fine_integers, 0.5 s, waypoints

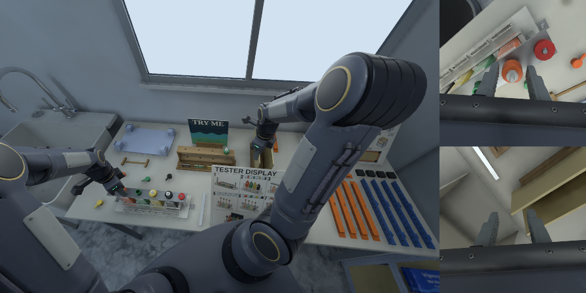R 350 -359 212, 0 0 -100, 50 -87 0, 42. L 473 216 135, 0 0 -100, 94 34 0, 40. Base. Head -25 52. Camera 41 -32 798, 56 -26 -79, -42 -91 0
34982,-35931,21215,30339,8117,-7,4154,47344,21638,13451,-18095,-25671,45,3955,0,0,0,-4353,9093

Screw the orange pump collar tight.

34986,-35914,21214,30325,8067,-6,4154,47374,21645,13463,-2968,-31270,-56,3955,1,-8,1,-4332,9086
